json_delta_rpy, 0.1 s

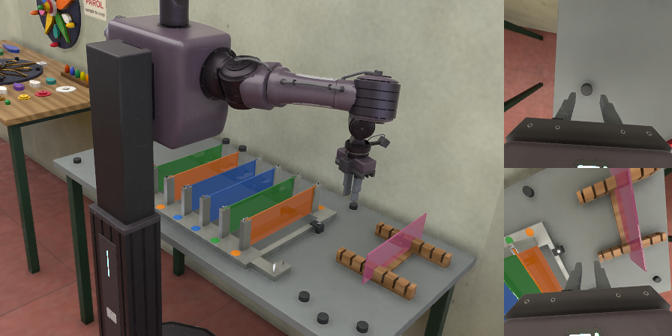R 385 -356 182, 0 0 -100, -26 -97 0, 22. L 442 618 59, 0 0 -100, 9 -100 0, 45. Base. Camera -792 -1054 891, 66 61 -44, 69 -72 6

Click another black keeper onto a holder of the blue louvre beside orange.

{"left": {"position": {"x": 0.9, "y": 0.2, "z": -8.0}}}
